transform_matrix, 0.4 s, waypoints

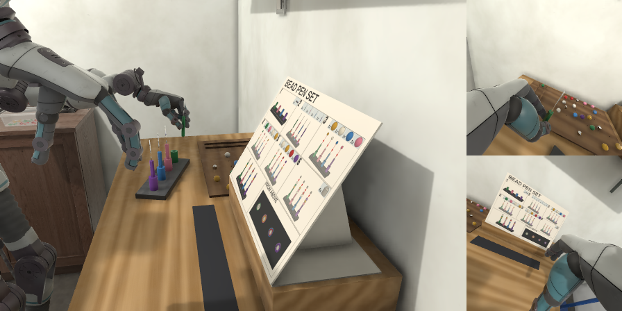R 489 -348 288, 0 0 -100, 100 0 0, 119, tips 21 -14 152, 30 130 154, 6 130 155. L 520 372 124, 47 -57 -67, -73 -68 6, 0, tips 21 -44 153, 24 -71 155, 9 -56 79. Base. Camera 720 -845 482, -1 93 -37, 100 1 -1
right matrix: 0.001 1.000 -0.003 0.489 1.000 -0.001 -0.002 -0.348 -0.002 -0.003 -1.000 0.288; gripper: 0.119; thumb: 0.021 -0.014 0.152; index: 0.030 0.130 0.154; middle: 0.006 0.130 0.155
left matrix: 0.493 -0.729 0.474 0.520 -0.461 -0.681 -0.568 0.372 0.738 0.062 -0.672 0.124; gripper: 0.000; thumb: 0.021 -0.044 0.153; index: 0.024 -0.071 0.155; middle: 0.009 -0.056 0.079
base: 0.000 0.000 0.000

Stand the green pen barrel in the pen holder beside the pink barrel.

right matrix: 0.001 1.000 -0.003 0.489 1.000 -0.001 -0.003 -0.349 -0.003 -0.003 -1.000 0.288
left matrix: 0.450 -0.701 0.554 0.480 -0.369 -0.710 -0.599 0.344 0.813 0.065 -0.578 0.123; gripper: 0.001; thumb: 0.022 -0.053 0.151; index: 0.025 -0.062 0.152
